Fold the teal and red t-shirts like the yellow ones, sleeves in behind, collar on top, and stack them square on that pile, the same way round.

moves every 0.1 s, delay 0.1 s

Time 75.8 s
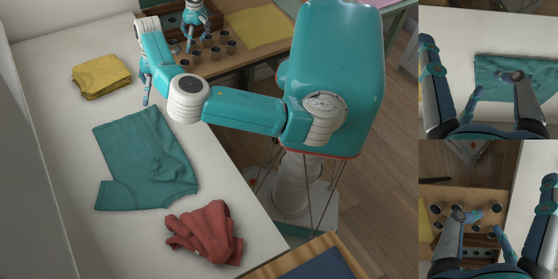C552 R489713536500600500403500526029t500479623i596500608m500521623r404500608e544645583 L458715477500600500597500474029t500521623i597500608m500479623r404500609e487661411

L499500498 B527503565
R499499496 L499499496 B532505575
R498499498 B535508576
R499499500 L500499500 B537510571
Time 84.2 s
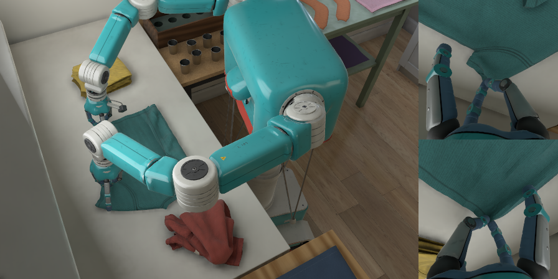C552 R412743461485599493411484457000t500494623i576500622m500507625r424500622e451667526 L430737399487599497598513517000t500500621i579500620m500495625r422500621e494672358

R507494504498500505500 L513490507500493504500t500487490i494500503m500528476r505500502
R508495503497500504500 L512493506500494504500t500494495i494500503m500520486r506500503
R508497503498500503500 L511495506499494503500t500501499i494500503m500509494r506500503
R506498503499500502500e501493505 L510497505499495503500t500503500i499500500m500506496r501500500
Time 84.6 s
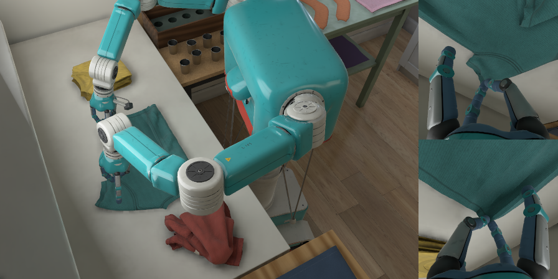C552 R415742462479597490412477458000t500494623i576500622m500507625r425500622e451663531 L435734402482598495594519527000t500502621i573500623m500495625r427500623e496669355

R503498502499500501500 Li506500497r494500497
Li510500495m500505497r490500495
Lt500500499i510500495r489500495
Li508500495r492500496
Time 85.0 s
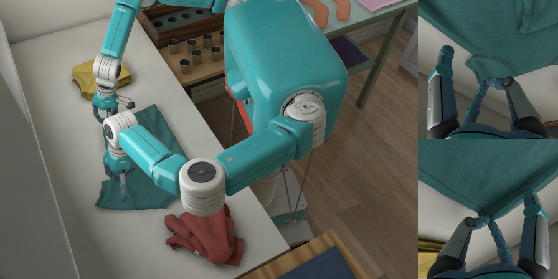C552 R415742463478597489413476458000t500494623i576500622m500507625r425500622e452662532 L436734402481598494594520529000t500505621i580500620m500495624r420500620e497669354

Li505500497r495500497
Li504500498
L499500499500501499500t500505501i505500497m500497499r496500497
L497502498500503498500t500516502i508500494m500485501r492500494
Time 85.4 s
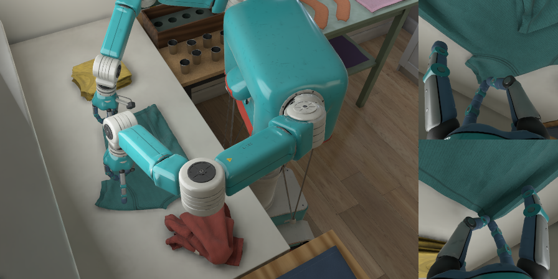C552 R415742463478597489413476458000t500494623i576500622m500507625r425500622e452662532 L436734402481598494594520528000t500506621i586500616m500495623r415500617e497669354

L495504497501505497500t500519501i509500493m500477501r490500492
R501498500500500501500 L494504496501506496500t500519501i509500493m500478501r491500493
L493504495501506496500m500486500
L492505495501506496500t500505501
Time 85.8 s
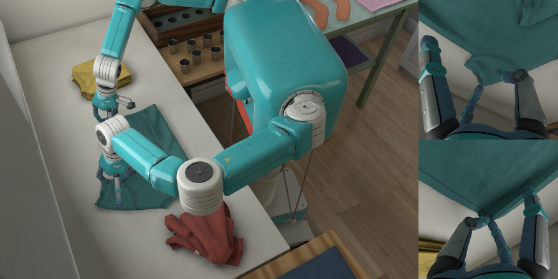C552 R415741463478597489413475458000t500494623i576500622m500507625r425500622e452661532 L433737400487599497597514521040t500527622i596500609m500474624r405500609e495671356

L491506495500507496500m500498499
L491506495500507496500
L491505494501506496500m500501500
L492505495501506496500t500499500
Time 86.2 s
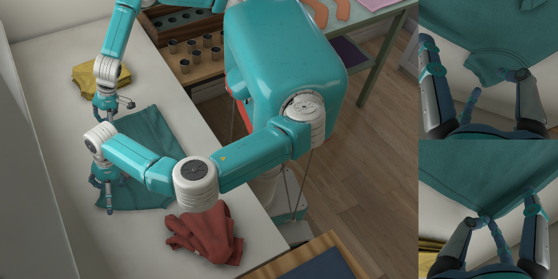C552 R415741463478597489413475458000t500494623i576500622m500507625r425500622e452661532 L429740398493600499599507511043t500528623i597500608m500472623r404500608e493674360

L493505495500506496500m500501500
R501499501 L494504496500506496500t500499500
L494503496501505497500
L496502497501504498500
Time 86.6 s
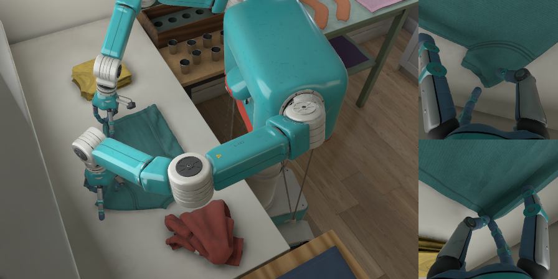C552 R415742463478597489413475458000t500494623i576500622m500507625r425500622e452661532 L426742396499600500600501502041t500527623i597500608m500473623r404500608e490677364

L498501499
hold
hold
hold
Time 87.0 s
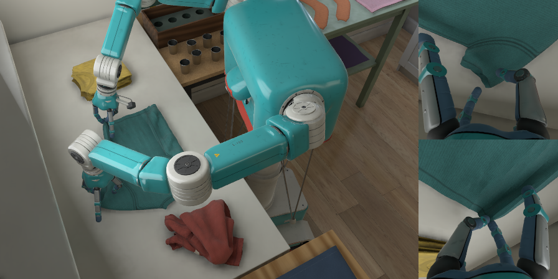C552 R415742463478597489413475458000t500494623i576500622m500507625r425500622e452661532 L425743396500600500600500500041t500527623i597500608m500473623r404500608e490677365

L501501500
L501505500
L501508500
L502510500
